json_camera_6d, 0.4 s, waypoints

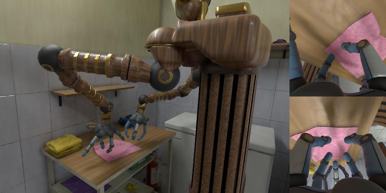R -82 296 1245, -26 96 -9, 9 -7 -99, 57, tips 0 -39 179, 38 0 179, 0 38 178, -39 0 179. L -251 331 1083, -8 96 25, -72 -23 65, 34, tips 0 27 179, 146 0 157, 0 -27 179, -146 0 157. Base. Camera 592, 3 -98 -17
{"right": {"position": [-0.082, 0.296, 1.245], "rotation": [0.961, 0.268, 0.066, 0.089, -0.073, -0.993], "gripper": 0.057, "thumb": [0.000, -0.039, 0.179], "index": [0.038, 0.000, 0.179], "middle": [0.000, 0.038, 0.178], "ring": [-0.039, 0.000, 0.179]}, "left": {"position": [-0.251, 0.331, 1.083], "rotation": [-0.686, 0.130, -0.716, -0.723, -0.232, 0.651], "gripper": 0.034, "thumb": [0.000, 0.027, 0.179], "index": [0.146, 0.000, 0.157], "middle": [0.000, -0.027, 0.179], "ring": [-0.146, 0.000, 0.157]}, "base": [0.000, 0.000, 0.000]}

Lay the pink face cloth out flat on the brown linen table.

{"right": {"position": [-0.072, 0.318, 1.216], "rotation": [0.962, 0.267, 0.049, 0.071, -0.070, -0.995], "gripper": 0.057, "thumb": [0.000, -0.038, 0.179], "index": [0.038, 0.000, 0.179], "middle": [0.000, 0.038, 0.178], "ring": [-0.038, 0.000, 0.179]}, "left": {"position": [-0.238, 0.348, 1.071], "rotation": [-0.717, 0.134, -0.684, -0.697, -0.153, 0.701], "gripper": 0.035, "thumb": [0.000, 0.027, 0.179], "index": [0.146, 0.000, 0.157], "middle": [0.000, -0.028, 0.179], "ring": [-0.147, 0.000, 0.157]}, "base": [0.000, 0.000, 0.000]}
